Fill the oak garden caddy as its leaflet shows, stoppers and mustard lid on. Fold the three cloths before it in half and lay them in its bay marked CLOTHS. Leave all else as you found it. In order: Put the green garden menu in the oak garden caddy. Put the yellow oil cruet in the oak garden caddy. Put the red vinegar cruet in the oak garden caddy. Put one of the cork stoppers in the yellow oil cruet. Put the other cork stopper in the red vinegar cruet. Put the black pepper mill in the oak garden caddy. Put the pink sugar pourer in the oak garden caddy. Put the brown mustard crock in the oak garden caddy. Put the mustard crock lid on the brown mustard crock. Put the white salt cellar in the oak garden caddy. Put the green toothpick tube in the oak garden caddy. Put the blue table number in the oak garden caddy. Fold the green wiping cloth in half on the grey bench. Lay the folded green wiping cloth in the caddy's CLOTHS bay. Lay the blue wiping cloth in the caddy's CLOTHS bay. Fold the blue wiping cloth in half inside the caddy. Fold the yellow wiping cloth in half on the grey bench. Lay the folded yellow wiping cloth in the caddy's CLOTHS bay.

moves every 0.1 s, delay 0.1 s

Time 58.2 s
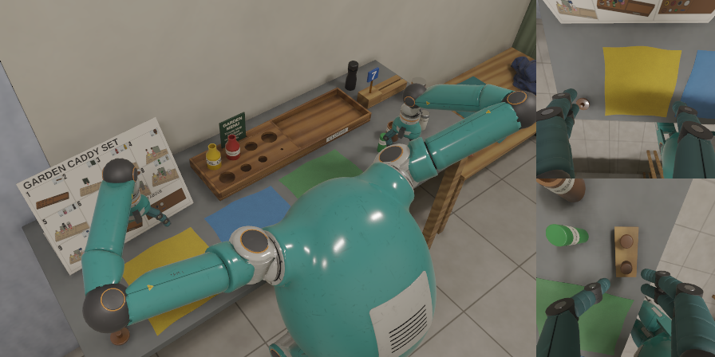C548 R607788540500600500580500440040t500471645i512528647m488528646e655701491 L419761440500600500581500559126t500575645i512426647m488426647e425714366

R499512500t500505499i500496499m500496499
R499516500t500499500i500501500m500500501
R499519500500499500500t500499500i500501500
R500520500t500498501i500501501m500501501
R500519500
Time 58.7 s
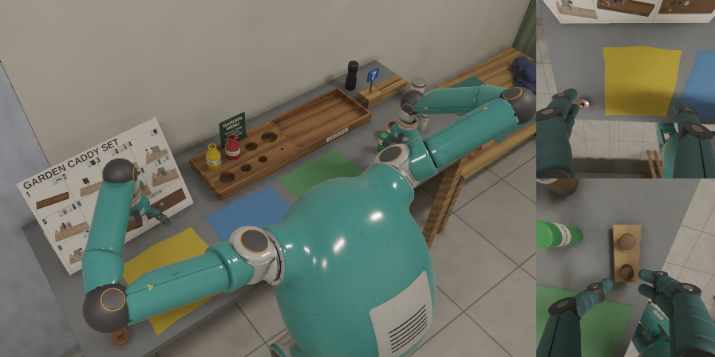C548 R607796540500600500580500440036t500473645i512526646m488526647e654701496 L419761440500600500581500559126t500575645i512426647m488426647e425714366

R500516500
R500514500
R500510500
R500506500
hold
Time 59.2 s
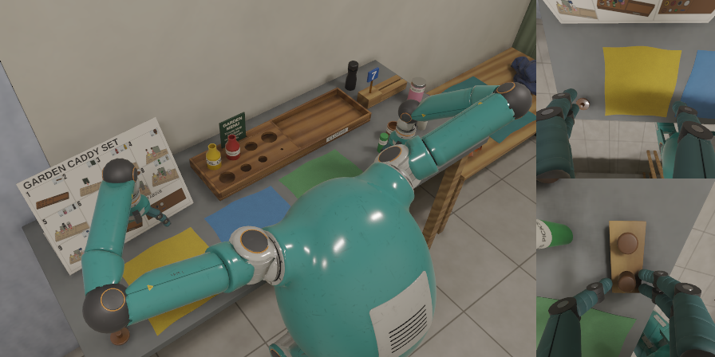C548 R607802540501600500580499440036t500473646i512525646m488526647e653702500 L419761440500600500581500559126t500575645i512426647m488426647e425714366

hold
Rt500505500i500502502m500499500
Ri500502501
Rt500503500
Rt500505498i500497500m500494498
R500505500i500496500
Ri500495500m500493498
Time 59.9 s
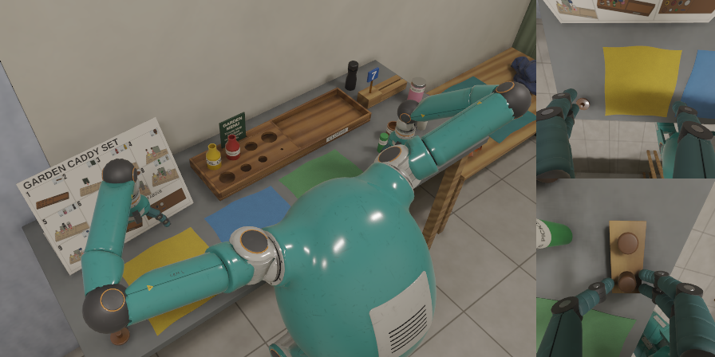C548 R607802540501600500580499440032t500476645i512525645m488525646e653702501 L419761440500600500581500559126t500575645i512426647m488426647e425714366

Rt500505499i500496501m500494499
Rt500505499
Rt500506498i500495500m500494499
hold
Rt500505499i500494500m500493499
hold
Rt500507498i500493499m500492498
hold
R499503501t500509497i500492499m500491498
R499502501
R499500501t500510496i500490498m500490497
R499499501500500501500
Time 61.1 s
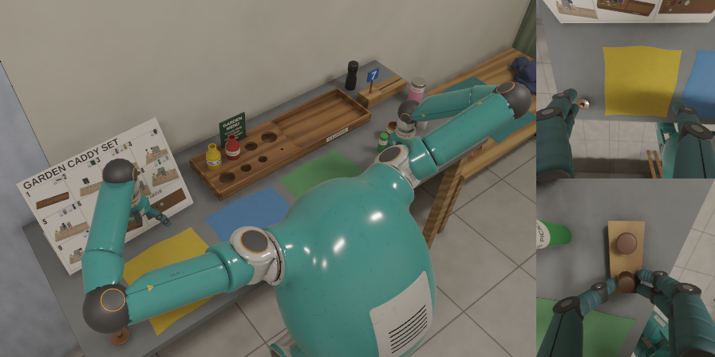C548 R607802540501600500580499440027t500480644i512524646m488523646e653702500 L419761440500600500581500559126t500575645i512426647m488426647e425714366

Rt500512496i500489498m500489497
hold
Rt500514495i500488497m500488496
hold
Rt500516493i500487496m500486495
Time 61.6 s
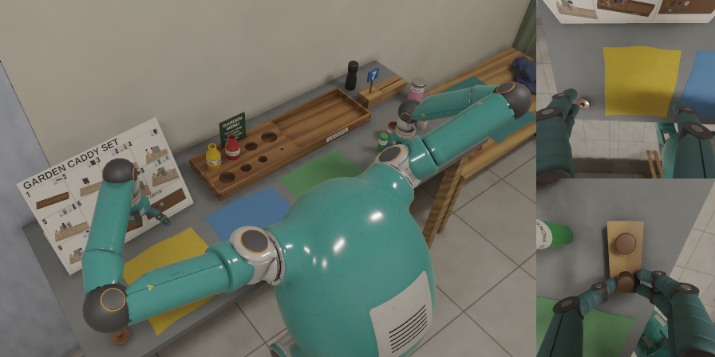C548 R607802540500600500580500440026t500479644i512523646m488522646e653702500 L419761440500600500581500559126t500575645i512426647m488426647e425714366

hold
Rt500518493i500486496m500485495
hold
Rt500519492i500485495m500484494
hold
Rt500520491i500484495m500483494
Rt500514494i500488496m500488496
Rt500503499i500496499m500497499
Rt500495501i500502500m500503500
Rt500494501m500504500
Rt500493501i500503501
hold
Rt500498500
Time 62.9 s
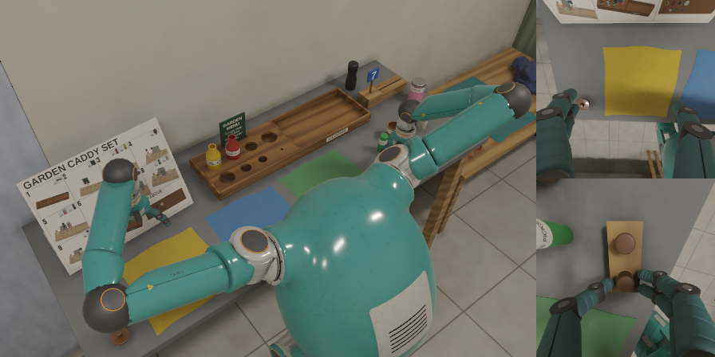C548 R607802540500600500580500440036t500473645i512526647m488526646e653702500 L419761440500600500581500559126t500575645i512426647m488426647e425714366

hold
R500499500t500501500
Re502503498
R500498500
hold
hold
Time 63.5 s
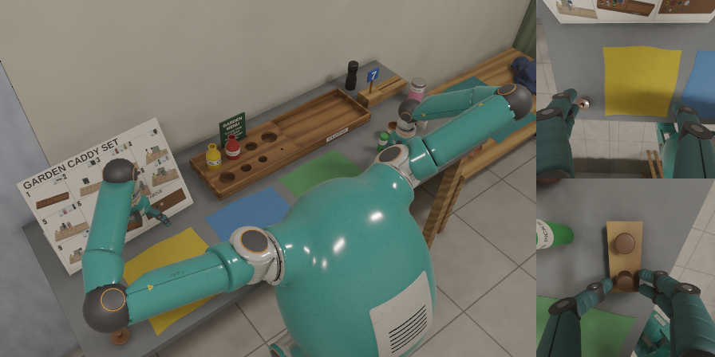C548 R607801540500600500580500440035t500473645i512526647m488526646e654702499 L419761440500600500581500559126t500575645i512426647m488426647e425714366

hold
Rt500505500i500494500m500496500
hold
Rt500505500m500496500
Rt500505500i500494500m500496500
Rt500505500i500494500m500496500
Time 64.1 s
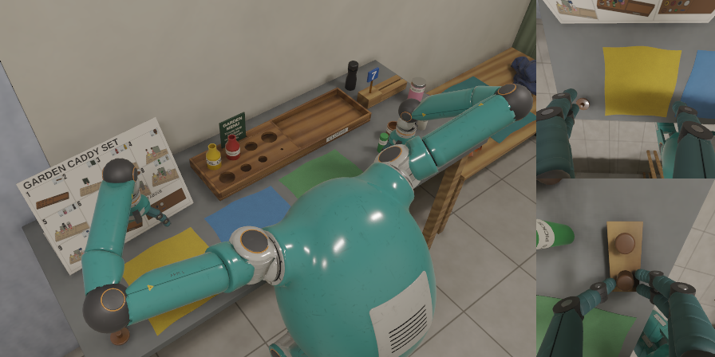C548 R607801540500600500580500440024t500479645i512520647m488522646e654702499 L419761440500600500581500559126t500575645i512426647m488426647e425714366

Rt500505500i500494500m500496500
Rt500505500i500494499m500496500
Rt500499500i500499499m500496500
R500500500m500496500
Rm500496500
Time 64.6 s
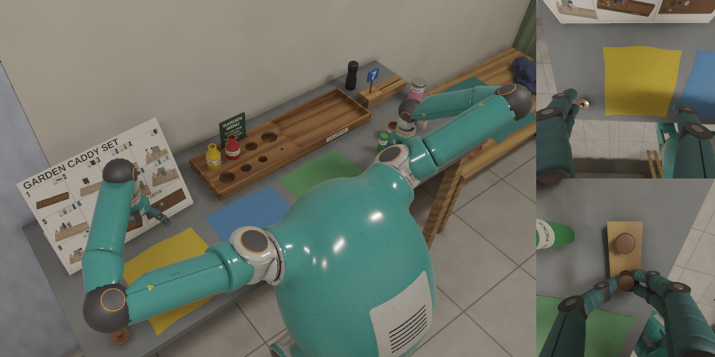C548 R607801540500600500580500440018t500481646i512517647m488516646e654702499 L419761440500600500581500559126t500575645i512426647m488426647e425714366

Rm500496501
Rm500496500
Rm500495500
Rm500494500
hold
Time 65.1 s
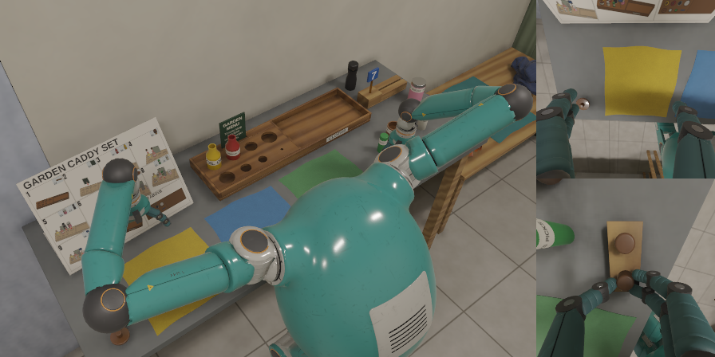C548 R607801540500600500580500440017t500480646i512517646m488511647e654702499 L419761440500600500581500559126t500575645i512426647m488426647e425714366

Rt500507498i500496499m500497498
Rt500515494i500490496m500492495
Rt500520491i500486494m500487493
Rt500521490i500483493m500486493
Rt500519491i500482493
